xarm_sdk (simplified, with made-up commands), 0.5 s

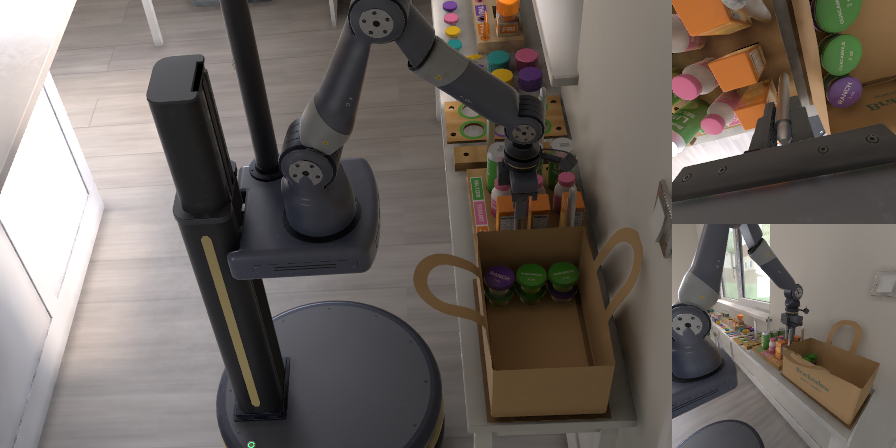R 456 -60 161, 0 0 -100, 0 -100 0, 17. Base. Camera 257 -1338 1468, -9 69 -72, 99 2 -11
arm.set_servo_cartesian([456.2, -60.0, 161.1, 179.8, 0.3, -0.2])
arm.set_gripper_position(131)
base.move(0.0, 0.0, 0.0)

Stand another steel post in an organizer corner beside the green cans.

arm.set_servo_cartesian([455.6, -60.0, 158.8, 179.9, 0.2, -0.2])
arm.set_gripper_position(232)
